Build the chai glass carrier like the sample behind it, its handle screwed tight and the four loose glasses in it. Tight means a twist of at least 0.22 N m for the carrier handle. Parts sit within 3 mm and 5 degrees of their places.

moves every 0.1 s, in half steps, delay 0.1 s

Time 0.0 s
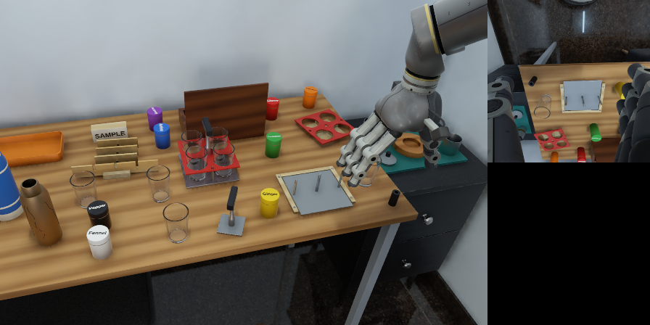C539 R580630413500600500402500481152t500408676i530590678m500590678r470590678e583513326

hold
B504500500
B514500500
B528500501
B542500501
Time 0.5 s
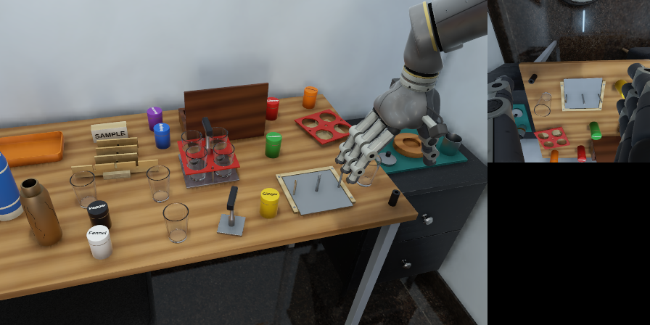C539 R579630416500600500402500481152t500408676i530590678m500590678r470590678e582513328

B552500501
B557500501
B560500502
B559500502
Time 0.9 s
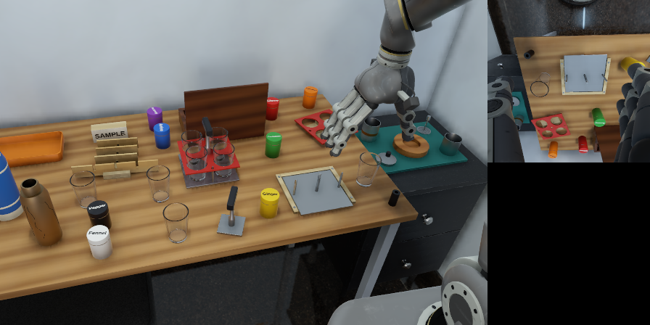C539 R575630439500600500402500481152t500408676i530590678m500590678r470590678e578513349

B554500501
B546500501
B535500501
B522500500
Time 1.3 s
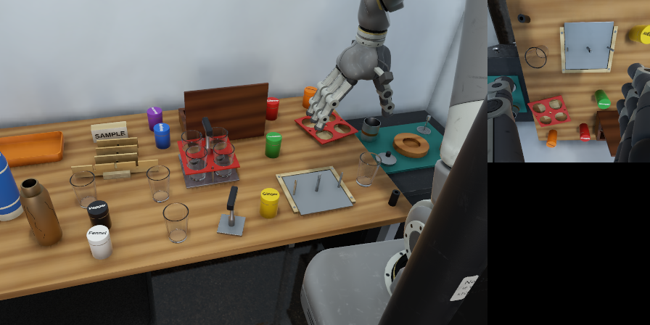C539 R570630461500600500402500481152t500408676i530590678m500590678r470590678e573514373

hold
hold
B500500500
Ri500503499r500503499
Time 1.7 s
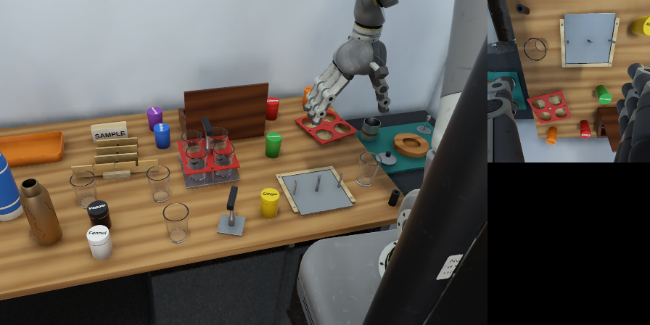C539 R569630464500600500402500481152t500408676i530590678m500590678r470590678e572514378

Ri500513494r500513494
Ri500520490r500520490
Ri500528483r500528483
Ri500521485r500521485
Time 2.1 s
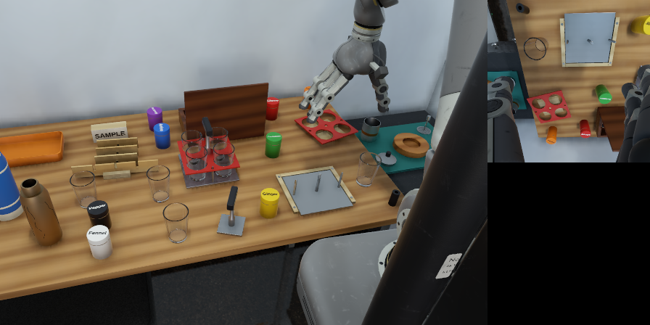C539 R569630465500600500402500481152t500408676i530606671m500590678r470606671e572513378

Ri500511491r500511491
Ri500505496r500505496
hold
Rt500501500i500507494m500499500r500507494
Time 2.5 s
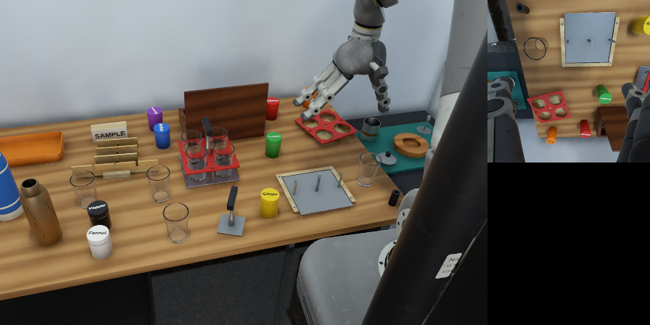C539 R569630465500600500402500481152t500407676i530619662m500590678r470619662e572513378

R511506492t500509500m500491500
R527516480500502500500t500512500m500488500
R548526464500506500500t500511499m500489499
R564536455500510500500t500509499m500490499
